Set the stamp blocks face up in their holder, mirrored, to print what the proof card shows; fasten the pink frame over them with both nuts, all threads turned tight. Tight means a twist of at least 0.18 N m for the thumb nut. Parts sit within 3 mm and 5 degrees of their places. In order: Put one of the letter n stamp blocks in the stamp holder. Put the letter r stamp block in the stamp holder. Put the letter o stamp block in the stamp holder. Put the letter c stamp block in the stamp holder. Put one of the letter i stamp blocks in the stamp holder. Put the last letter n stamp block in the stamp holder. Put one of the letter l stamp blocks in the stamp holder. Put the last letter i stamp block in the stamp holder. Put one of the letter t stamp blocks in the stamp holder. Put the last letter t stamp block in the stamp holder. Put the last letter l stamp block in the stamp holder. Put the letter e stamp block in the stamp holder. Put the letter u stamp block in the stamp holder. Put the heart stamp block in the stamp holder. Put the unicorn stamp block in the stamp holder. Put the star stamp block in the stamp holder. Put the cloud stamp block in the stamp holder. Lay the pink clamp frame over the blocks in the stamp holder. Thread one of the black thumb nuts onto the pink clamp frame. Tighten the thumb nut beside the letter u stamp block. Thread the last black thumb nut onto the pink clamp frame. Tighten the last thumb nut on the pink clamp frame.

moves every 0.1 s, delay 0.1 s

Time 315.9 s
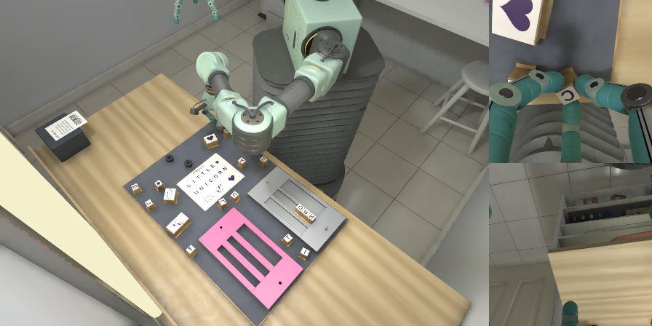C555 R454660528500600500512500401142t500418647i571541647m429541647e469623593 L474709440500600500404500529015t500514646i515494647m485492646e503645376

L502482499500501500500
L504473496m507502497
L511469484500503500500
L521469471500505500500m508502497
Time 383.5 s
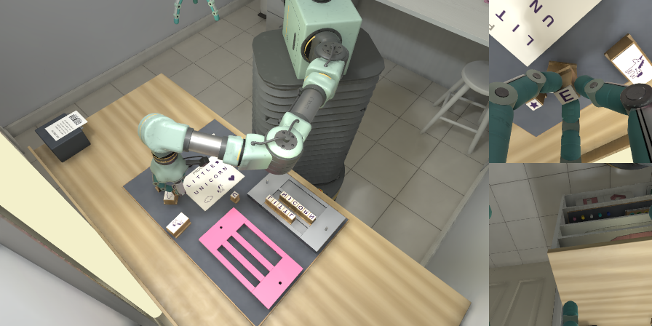C555 R454660528500600500512500401142t500418647i571541647m429541647e469623593 L454695365497600500558501419015t500513646i516491646m486492647e525651362

L575497481501495500500
L576498481500495500500
L577498480500496500500
L577498480501496499500
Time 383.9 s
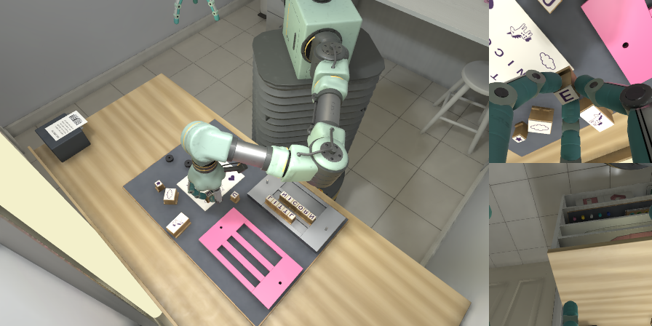C555 R454660528500600500512500401142t500418647i571541647m429541647e469623593 L478695358497600500563502422016t500513646i516491646m486492647e549652356

L578498480501495499500
L577498480501495500500
L577499480500495500500m508501497
L576499481501495500500
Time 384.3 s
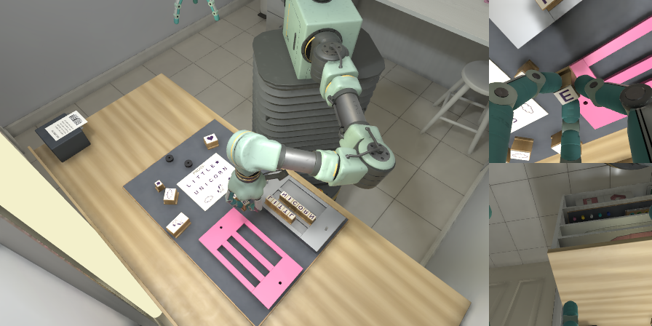C555 R454660528500600500512500401142t500418647i571541647m429541647e469624593 L504695352496600500567503426016t500513646i516491646m486492647e575651356

L572499482500496500500e564499515
L566500484501496500500
L557502486500497500500
L548505488500497500500
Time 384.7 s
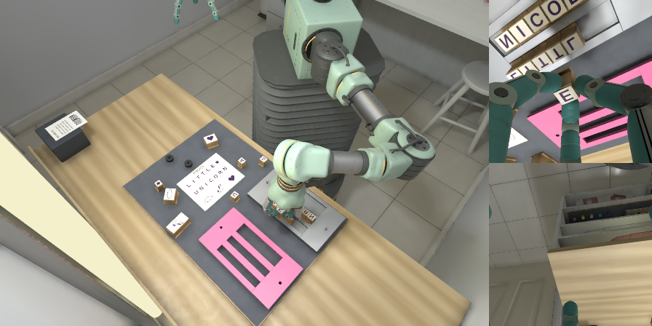C555 R454660528500600500512500401142t500418647i571541647m429541647e469623593 L526695346496600501570503429016t500513646i516491646m486492647e595650362

L535508492
L521512495500499499500
L509515499
L503516500
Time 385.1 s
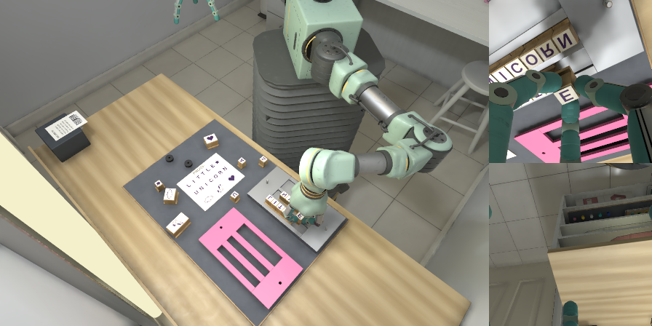C555 R454660528500600500512500401142t500418647i571541647m429541647e469624593 L535699344497600501572503430016t500513646i516491646m486492647e603651366

L500513501
L500508501
hold
Li492501497
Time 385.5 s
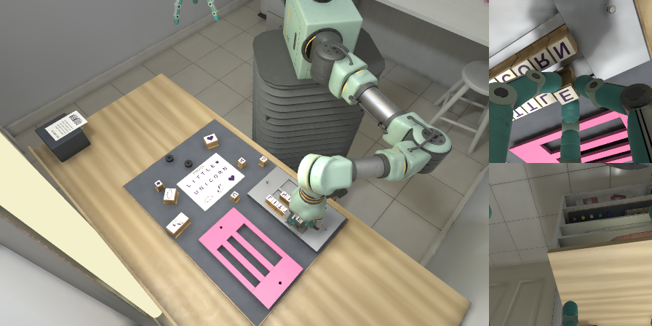C555 R454660528500600500512500401142t500418647i571541647m429541647e469623593 L535703344497600501572503430016t500513646i516491646m486492647e603652366

hold
L501498501
hold
L499499502499499500500
L498499503498498499500
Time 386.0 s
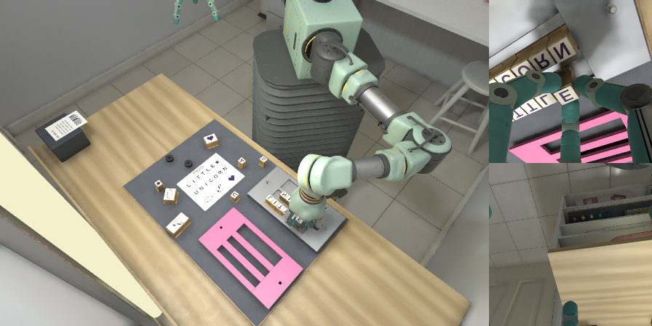C555 R454660528500600500512500401142t500418647i571541647m429541647e469623593 L535703344497600501572503430015t500513646i516491646m486492647e603652366

L498500504
L499501503
L500502502
L500503501
